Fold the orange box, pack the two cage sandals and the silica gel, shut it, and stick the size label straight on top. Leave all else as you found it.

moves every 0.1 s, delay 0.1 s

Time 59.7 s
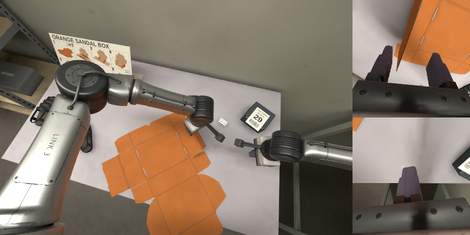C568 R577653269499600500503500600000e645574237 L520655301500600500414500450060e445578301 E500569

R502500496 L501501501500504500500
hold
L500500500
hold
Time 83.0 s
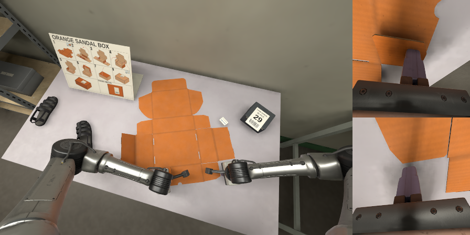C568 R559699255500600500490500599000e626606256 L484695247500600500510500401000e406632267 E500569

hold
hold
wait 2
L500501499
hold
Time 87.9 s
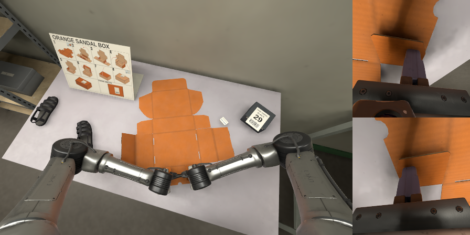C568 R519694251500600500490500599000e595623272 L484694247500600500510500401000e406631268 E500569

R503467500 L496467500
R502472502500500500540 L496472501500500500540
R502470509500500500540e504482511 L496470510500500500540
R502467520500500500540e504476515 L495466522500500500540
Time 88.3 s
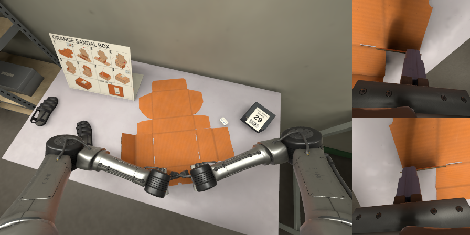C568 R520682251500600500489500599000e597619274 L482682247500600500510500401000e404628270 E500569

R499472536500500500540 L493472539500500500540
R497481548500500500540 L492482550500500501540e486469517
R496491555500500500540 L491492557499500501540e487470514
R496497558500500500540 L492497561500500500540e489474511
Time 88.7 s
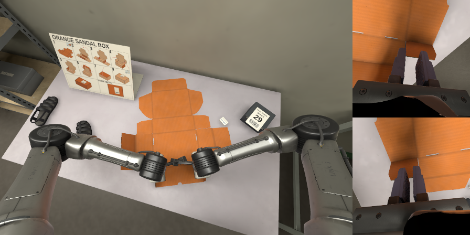C568 R520670268500600500489500599019e599605282 L479670265500600500510500401030e398614278 E500569

R495499558500500500540 L493500562500500500540
R494500558500500500540 L493500561500500500540
R494500560500500500540 L492500562500500500540
R495500559500500500540 L490500561501500500533
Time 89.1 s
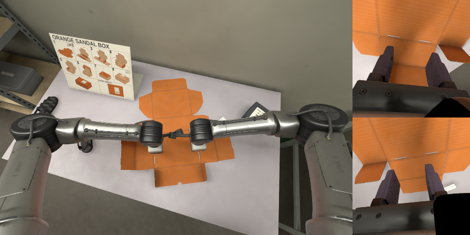C568 R518669290500600500489500599050e597601285 L476669288500600499510500401061e397607281 E500569

R500501558501500500534 L484502557
R505503556 L477504554
R514505554e492493506 L470507551
R520506553 L465508549
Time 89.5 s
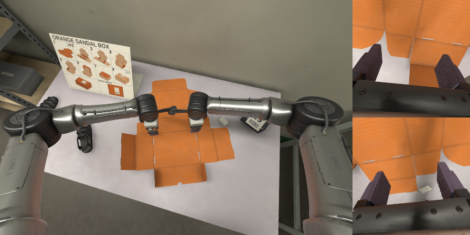C568 R519670317500600500489500599091e590597289 L468670316500600500510500400094e396602283 E500569

R526507552 L460510542500501500500
R528511547500499500500 L457514532500503500500e490496496
R533520534500495500500 L452521517500505500500e484499490
R537527521501492500500 L450525504501507500500e479503485
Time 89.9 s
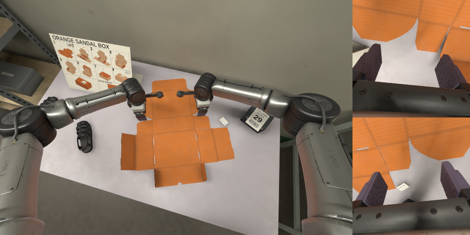C568 R530674339500600499488500599093e588598290 L451675332500600500507500400094e392601281 E500569

R534527510501492500500 L457523496501507500500
R526522504500493499500 L469517496500506500500
R514512502 L484508500
hold
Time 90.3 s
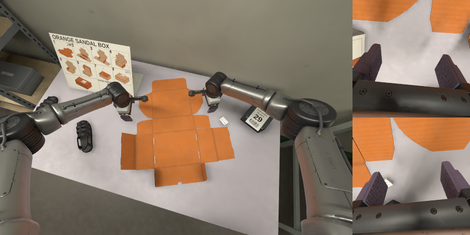C568 R543684343500600499477501597093e590602288 L434684332500600500498500400094e386602276 E500569

R501500499 L500500500
R501500499
hold
hold
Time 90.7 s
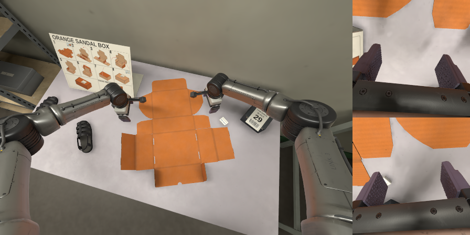C568 R543684343500600500477500597093e591602288 L434684332500600500498500400094e386602276 E500569

L501499500
hold
hold
hold
R497515499 L502515501
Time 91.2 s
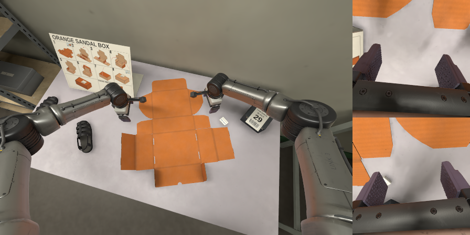C568 R543684343500600500477500597093e590602288 L434684332500600500498500400094e386602276 E500569

R494530499 L504530501
R492537498 L505537499
R492533499 L504535499
R495524500 L503524501
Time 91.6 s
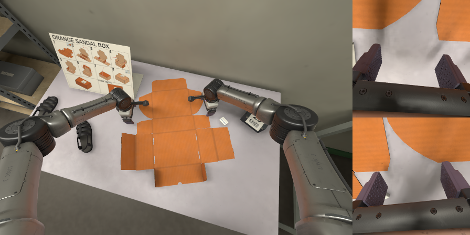C568 R541696343500600499477501597093e585608287 L436696332500600499498499400094e391608277 E500569

R499515500 L502513501501500500500
R500509500 L503505501
R500508500 L504502500
R500509499500500500500 L506502500
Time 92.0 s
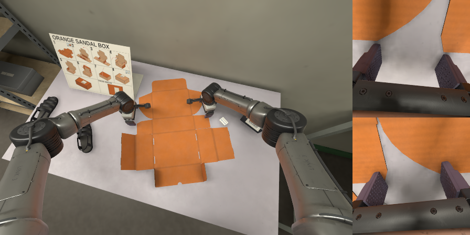C568 R540701343500600500477500597093e580612286 L437701332500600500498500400094e394612277 E500569

L509502500
L510502500
L513503500500501499500
L514503500
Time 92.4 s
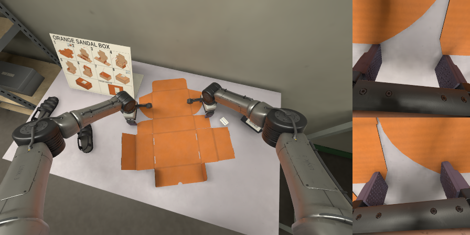C568 R540701343500600500477500597093e580612286 L438701333499600500497500400094e396612277 E500569

L513502500
L513498499499500498500e504497505
Re494502501 L513492499
L514485500498500498500
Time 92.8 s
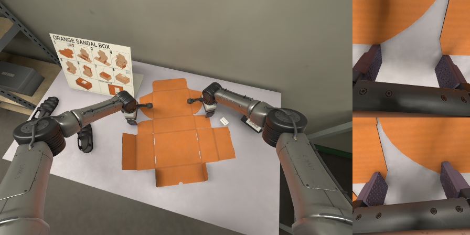C568 R541701344500600500477500597093e580611286 L439700333498600499497499400094e396611278 E500569

L514481499498499498500
L517479500498499498500
L519480500498499497500
L523481500498498497500
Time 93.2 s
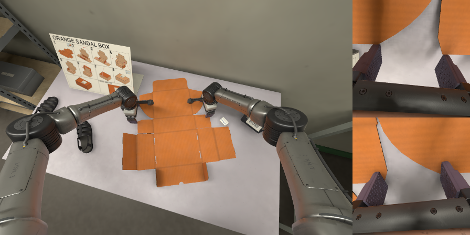C568 R541701344501600500477500597093e580611286 L441691333498600496498496400094e395607280 E500569

L526484500498497497500
L531488500498497498500
L533493500499497498500
L531497500499497499500
